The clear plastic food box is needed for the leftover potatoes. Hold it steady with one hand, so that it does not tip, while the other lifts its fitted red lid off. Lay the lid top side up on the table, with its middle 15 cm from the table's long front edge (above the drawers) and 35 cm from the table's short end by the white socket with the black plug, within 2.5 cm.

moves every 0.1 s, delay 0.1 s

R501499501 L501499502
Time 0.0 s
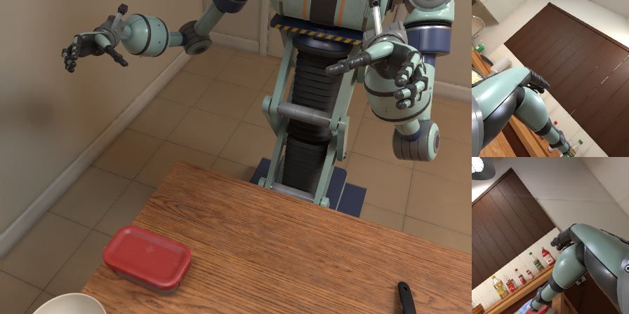C545 R421631458552508415424460450096t515488623i521606624m504606625r487607622e466674566 L547584376422496437439528574096t515512623i521394624m504394625r487393622e608666434

R501502502 L501501502
R500507502e494507493 L500507501e500508500
R500515501e493515493 L500514501e499516499
R500522501e494521493 L500521501e499522500
R501525501e496522492 L501524501e501524503
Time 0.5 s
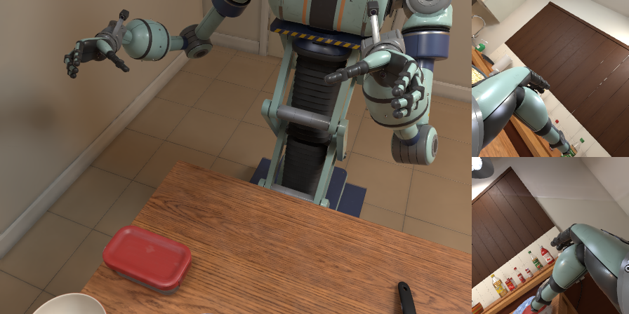C545 R421637458552508415424460450096t515488623i521606624m504606625r487607622e467680566 L547591376422496437439528574096t515512623i521394624m504394625r487393622e608672435

R501522501e496521492 L501522502e501522502
R501518502e494519493 L501518502e500519499
R501518502e494518494 L500518502e499519499
R500519501e493518494 L500519501e499519500
R500518501e493518493 L500518501e499519499
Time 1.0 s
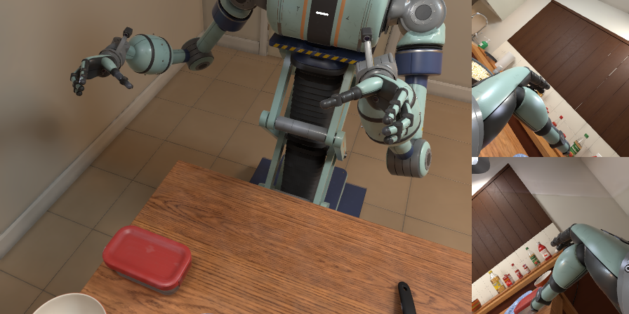C545 R421649458552508415424460450096t515488623i521606624m504606625r487607622e467691566 L547603376422496437439528574096t515512623i521394624m504394625r487393622e609684435

R501518501e494519493 L501518502e499519499
R501518502e494519494 L501518502e499519499
R501515502e492517495 L501514502e498517497
R500508501e490512495 L500508501e497511495
R500502501
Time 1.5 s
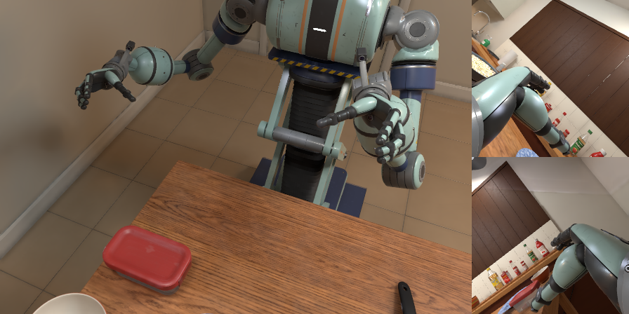C545 R421658458552508415424460450096t515488623i521606624m504606625r487607622e466701566 L547612376422496437439528574096t515512623i521394624m504394625r487393622e608693434

hold
hold
hold
hold
hold
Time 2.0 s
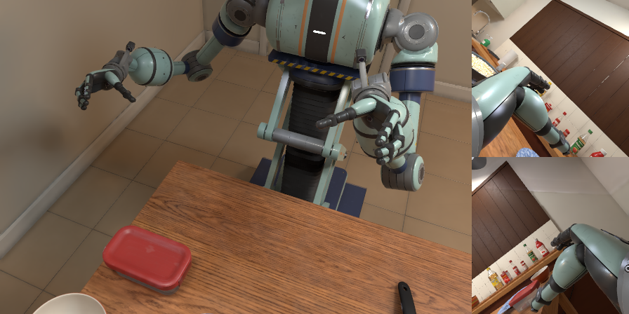C545 R421658458552508415424460450096t515488623i521606624m504606625r487607622e466701566 L547612376422496437439528574096t515512623i521394624m504394625r487393622e608693434

Ri501500500r500494501
Ri502500500m501500500r500467498 L501499502
Rm502500500r502439474
Ri502500500m502500500r502446453
Rr504472451
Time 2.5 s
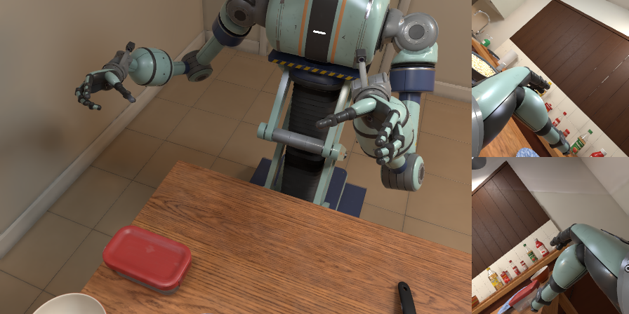C545 R421658458552508415424460450096t515488623i523605624m506606625r489546596e466701566 L547612376422496437439528574096t515512623i521394624m504394625r487393622e608693434

Rr501493474
hold
Rr500500495
Lt500501500i500499500
Lt500506498i500493497m500496498r500499499
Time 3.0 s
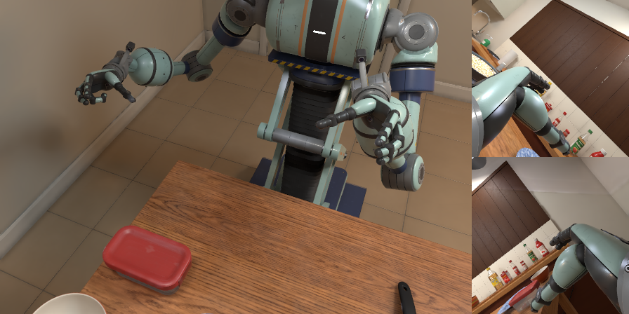C545 R421658458552508415424460450096t515488623i524605624m506606625r490540568e466701566 L547612376422496437439528574096t515512623i521394624m504394625r487393622e608693434

Lt500514493i500485492m500489494r500492496
Lt502520487i500480486m500483489r500484490
Lt502518486i500481485m500484488r500482488
Lt497510490r500489491
Lt498504495m500492493r500493494
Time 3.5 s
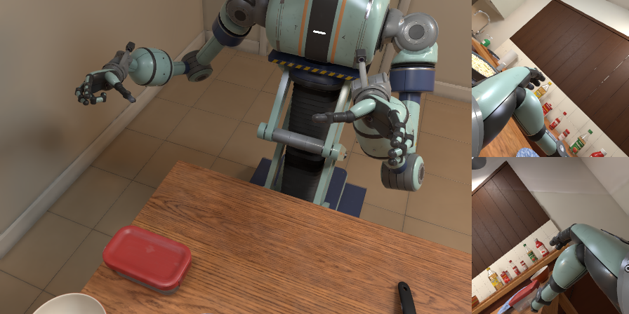C545 R421658458552508415424460450096t515488623i524605624m506606625r490540566e466701566 L547612376422496437439528574096t516535608i521372609m504374612r487375609e608693434

Lr500494495
Lr500496496
R501500500t500501500m500499500 L499500501500501499500t501497503i500504503m500504504r500505504
R501500496501500500500 L494502500501502497500t500493506i500508506m500508507r500510508
R500501489502499499500 L487506499502504494500t500490508i500510508m500511509r500512509
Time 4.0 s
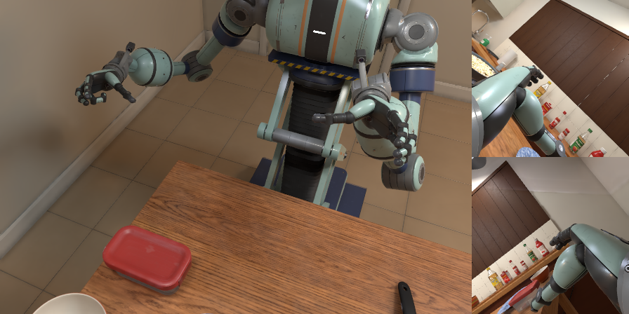C545 R421658457552509415424460449096t515489623i524605624m506606625r490540566e466701566 L545612376421498438440529575096t515533609i521374610m504374612r487375610e608693433

R500503481504498498500 L479510497503507491500t500490508i500511509m500511509r500510508
R501504473506498498500 L474513495504509488500t500492506i500509507m500505504r500504503
R501504467507498498500 L470514496505511487500t500494503i500505503m500505503r500503502e504486487
R500504465507498497500 L469515496505511486500t500496503i500503502m500503501r500502501e502484486
R500505464508498497500 L470515495505511486500t501490503i500512504m500509502e499484486
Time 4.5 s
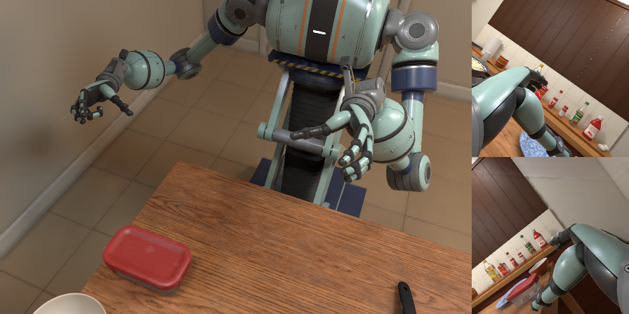C545 R422661444555515418424468443096t515489623i524605624m506606625r490540566e457697562 L532620373414517451458533585096t515521618i521386619m504384620r487384616e609689429

R501505464508498497500 L469515495505511486500t500505497i500501501m500501501e496483487
R501504464507498497500 L468515496505511486500t500504497i500498499m500499500e493482487
R501504464507497497500 L469514496505510486500t500499500i500498499m500498500e491481487
R501505463508497497500 L469515495505510486500t500479506i500511503m500506501
R500504464508498497500 L468515495505511487500t500501500i500498499m500499500
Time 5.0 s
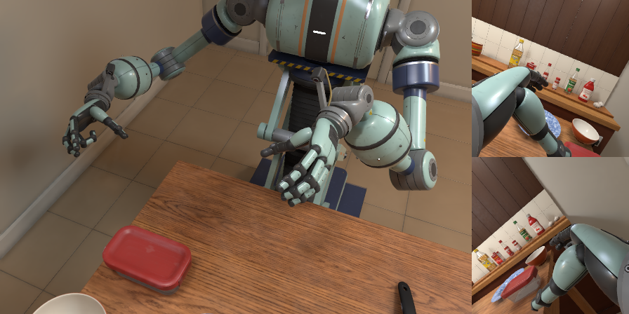C545 R422664421561524425426483435096t515489623i524605624m506606625r490540566e443687545 L513631370416547474488531594096t515514620i521392622m504388622r487386617e605677421

R501505464508498497500 L468515496505511487500t500499500i500499500m500501500
R501505464508498497500 L468515496505511486500t500510497i500493498m500496499
R501504463507498497500 L468515495505511486500i500497499e480473491
R501505463507498497500 L468515495504511486500e483467489
R502507464507497497500 L468515495504510487500e480466491
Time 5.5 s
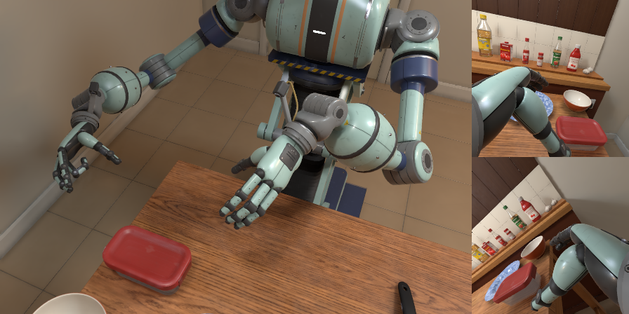C545 R422668400566530432429497430096t515489623i524605624m506606625r490540566e439681524 L495641368428569496516521596096t515519619i521387620m504386621r487386617e597663415

R503509466506497498500 L467517495505510487500
R503510466505497499500 L464519496505510486500
R504512469504496499500 L462522498504509487500
R504512473502496499500 L462526499503508490500
R504512479501497499500 L465527501502506493500e459475515
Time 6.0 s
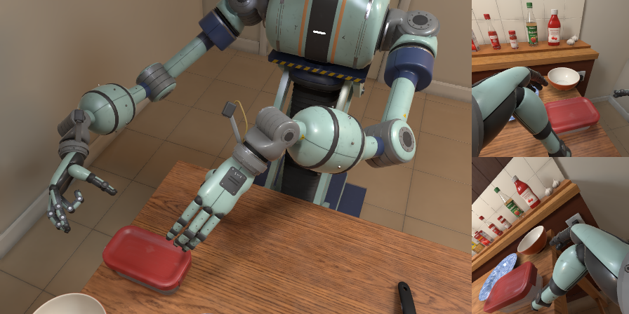C545 R424675382573534440435506424096t515489623i524605624m506606625r490540566e443675502 L475653365447584515536506593096t515520619i521387620m504386621r487386617e578649417

R505510484501498500500 L472526504501503496500e468477512
R505507490501498500500 L480520504500501498500e474480511
R504505495 L488514504e479487510
R502502498 L495506503
R501500500500500501500 L499502504
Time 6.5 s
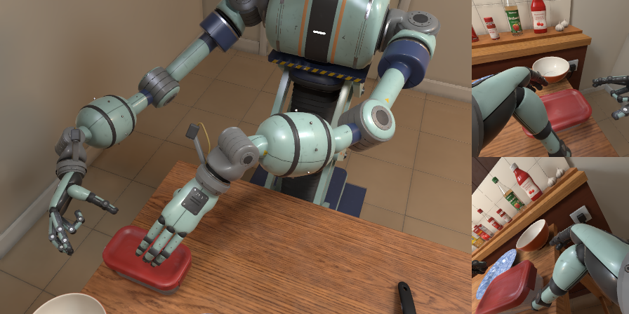C545 R425679375575534443438507422096t515489623i524605624m506606625r490540566e447672494 L464664366452586518540503592096t515520619i521387620m504386621r487386617e570642420

R501498502
hold
L503499503
hold
hold
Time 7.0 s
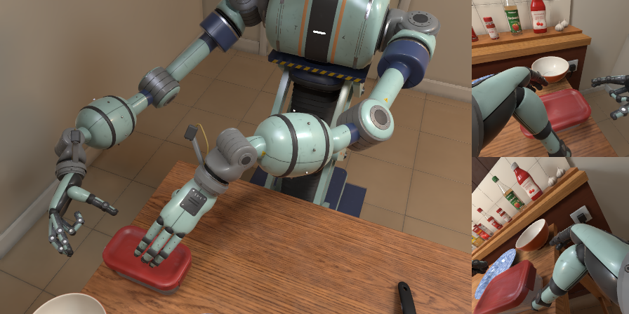C545 R425679375575535443438507422096t515489623i524605624m506606625r490540566e447671494 L464664366452586518540503592096t515520619i521387620m504386621r487386617e569642420

R501497503 L503498503
R501497504 L503498504
hold
hold
hold
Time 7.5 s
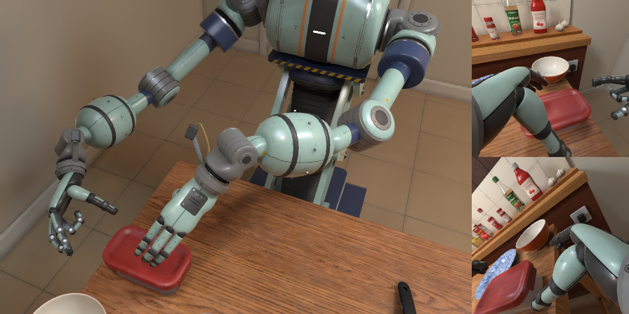C545 R425679375575535443438507422096t515489623i524605624m506606625r490540566e447672494 L464663366452586518539503592096t515520619i521387620m504386621r487386617e570642420

hold
hold
hold
hold
hold
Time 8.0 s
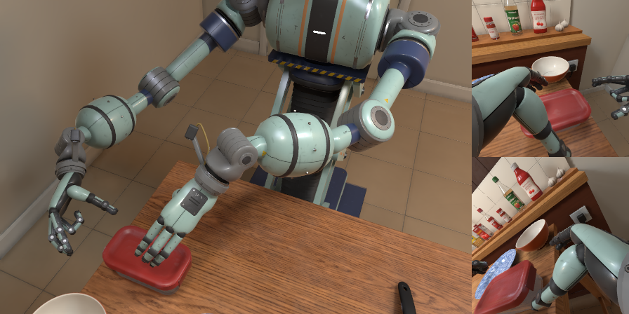C545 R425679375575535443438507422096t515489623i524605624m506606625r490540566e447672494 L464664366452586518540503592096t515520619i521387620m504386621r487386617e570642420

hold
hold
hold
hold
hold
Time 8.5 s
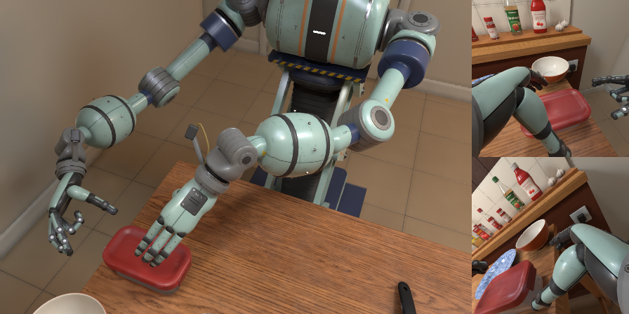C545 R425679375575535443438507422096t515489623i524605624m506606625r490540566e447672494 L464664366452586518540503592096t515520619i521387620m504386621r487386617e570642420

hold
hold
hold
hold
hold
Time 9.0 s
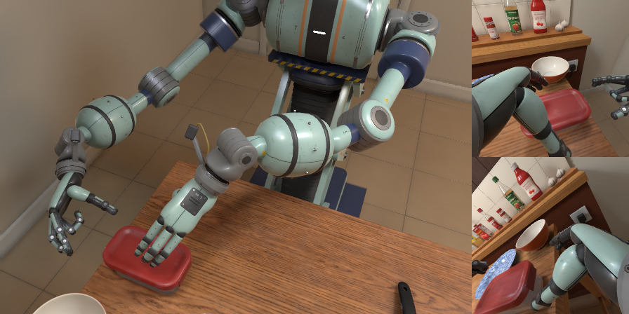C545 R425679375575535443438507422096t515489623i524605624m506606625r490540566e447672494 L464664366452586518540503592096t515520619i521387620m504386621r487386617e570642420

hold
hold
hold
hold
hold
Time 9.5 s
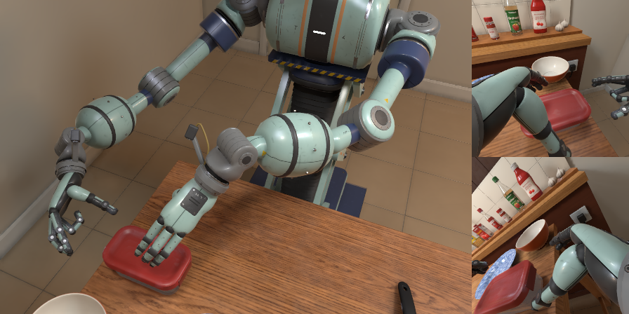C545 R425679375575535443438507422096t515489623i524605624m506606625r490540566e447672494 L464664366452586518540503592096t515520619i521387620m504386621r487386617e570642420

hold
hold
hold
hold
hold
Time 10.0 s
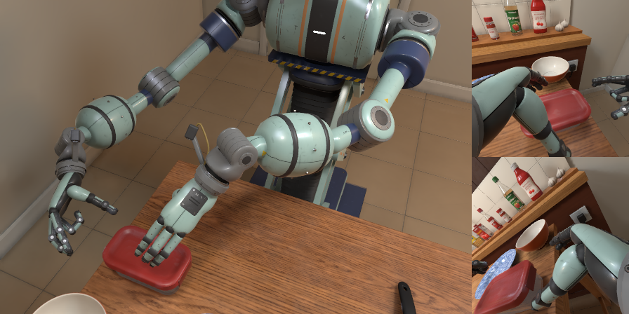C545 R425679375575535443438507422096t515489623i524605624m506606625r490540566e447672494 L464664366452586518540503592096t515520619i521387620m504386621r487386617e570642420

hold
R506502500499499500500
R512507497499497500500
R520515493500495500500
R526518490500494500500
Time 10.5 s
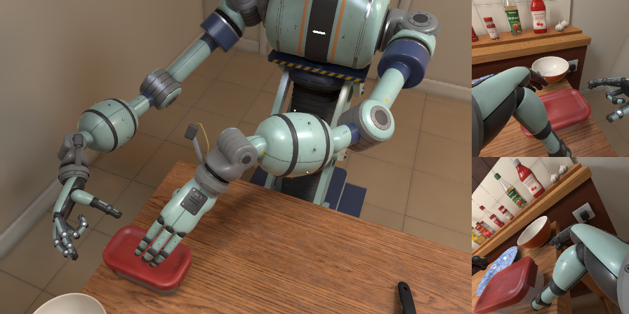C545 R429683373577534447441506419096t515489623i524605624m506606625r490540566e449672491 L464664366452586518539503592096t515520619i521387620m504386621r487386617e570642420

R529514489500493500500
R527507490500494500500
R526502492500495500500
R523500494500496500500
R517499497500497500500
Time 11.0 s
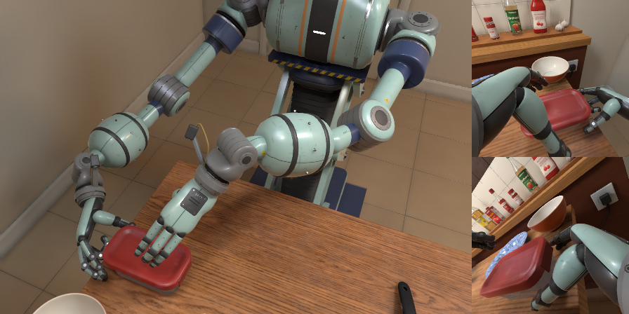C545 R443688366583534456451506413096t515489623i524605624m506606625r490540566e456670483 L464664366452586518540503592096t515520619i521387620m504386621r487386617e570642420

R513498500
R508498502
R503499504500500500500
hold
Rr501501501
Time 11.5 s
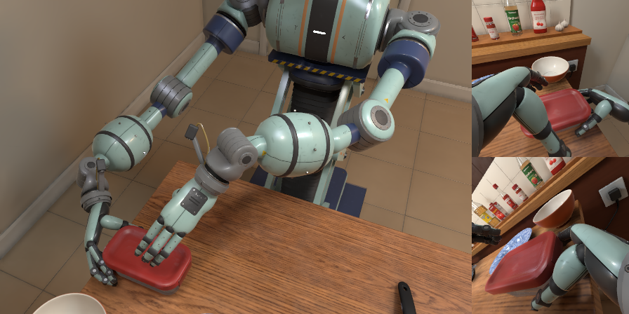C545 R446688365584534457453506412096t515489623i524605624m506605625r490540566e457670481 L464663366452586518540504592096t515520619i521387620m504386621r487386617e570642420

R502498505
hold
hold
hold
hold
hold
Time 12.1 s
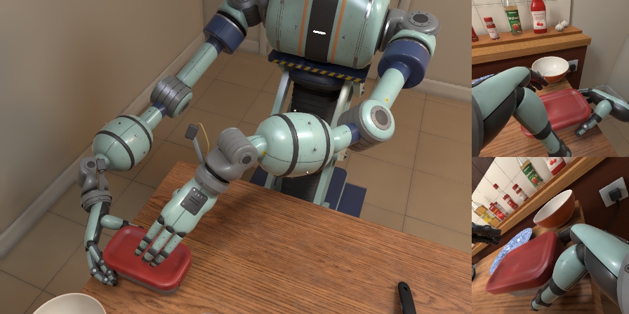C545 R446688365584534457453506412096t515489623i524605624m506606625r491540566e457670481 L464663366452586518540504592096t515520619i521387620m504386621r487386617e570642420

hold
Rr499500500
hold
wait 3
Rt500502501i500498501
Rt500509501i500493501m500496500
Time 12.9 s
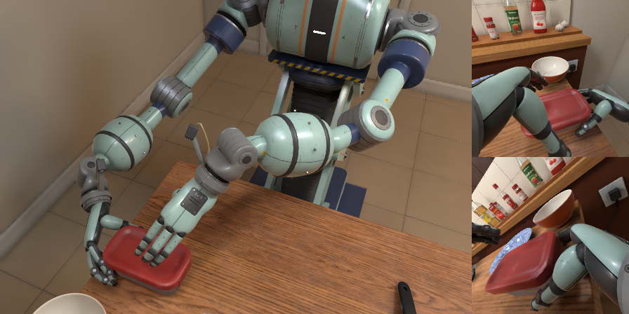C545 R446688365584534457453506412096t515489623i524605624m506606625r489540566e457670481 L464663366452586518540503592096t515520619i521387620m504386621r487386617e570642420

Rt500509501m500495500
Ri500495500m500495500
Rt500505500i500496500m500495500
Rt500505500i500495500m500495500
Rt500506500i500495500m500495500
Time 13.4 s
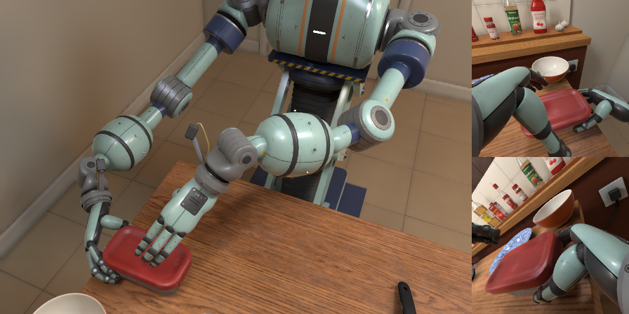C545 R446688365584534457453506412083t515500624i524596626m506598625r489540566e457670481 L464663366452586518540503592096t515520619i521387620m504386621r487386617e570642420

Rt500506500i500496500m500495500
Rt500506500i500495500m500495500
Rt500501500i500501500m500495500
Rt500502500i500499500m500499500
Rt501527498i499487500m500489499r501500498
Rt504549490i498475499m500478497r501500497
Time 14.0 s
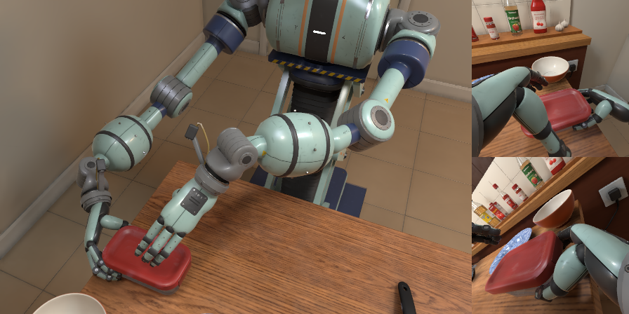C545 R446688365584534457453506412075t515503624i524593625m506593625r489540566e457670481 L464663366452586518540503592096t515520619i521387620m504386621r487386617e570642420

Rt506560481i498468497m500470494
Rr500500497
Rt506560479i498466496m499468493r500500497
hold
Rr500500497
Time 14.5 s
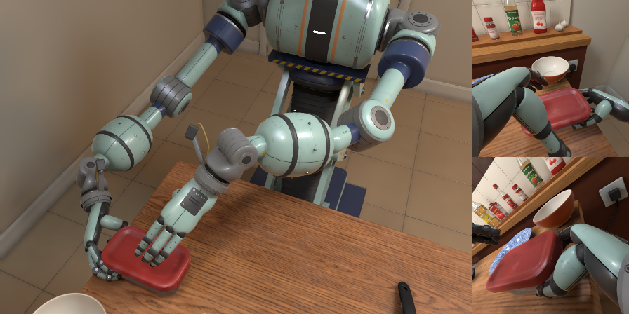C545 R446688365584534457453506412070t515507625i524591625m506592625r490540561e457670481 L464664366452586518540503592096t515520619i521387620m504386621r487386617e570642420

hold
hold
R503498506r500501498 L502500503
R506498508 L501502503
R509498510 L499505504e489493506
